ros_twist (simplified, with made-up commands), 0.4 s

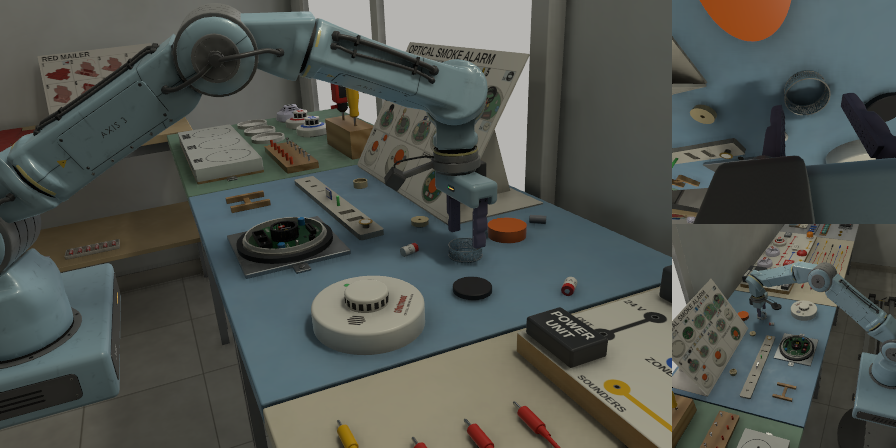R 709 -145 42, 0 0 -100, -1 -100 0, 57. Base. Camera 302 -836 384, 28 88 -38, 94 -33 -9

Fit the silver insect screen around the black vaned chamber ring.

twist: {linear: {x: 0.001, y: 0.000, z: -0.024}, angular: {x: 0.00, y: 0.00, z: 0.00}}
gripper: {position: 0.057}
cmd_vel: {linear: {x: 0.000, y: 0.000}, angular: {z: 0.000}}
